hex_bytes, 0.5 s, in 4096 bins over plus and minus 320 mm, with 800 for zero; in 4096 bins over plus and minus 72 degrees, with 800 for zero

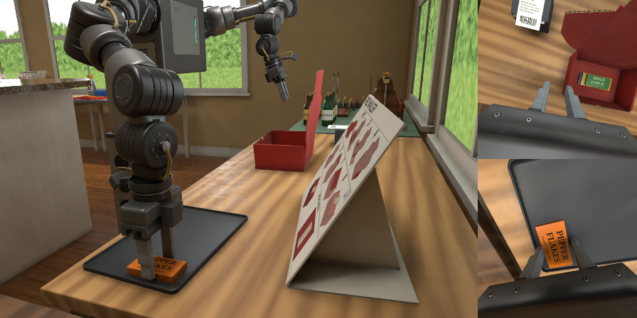R -146 324 537, 0 100 0, 36 0 93, 53. L 179 137 1406, 32 94 -11, -31 0 -95, 30. Base. Camera 1146, -1 26 96, 100 3 0

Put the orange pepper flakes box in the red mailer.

7FA806802800800800AC8800800800800800800B9F800800800
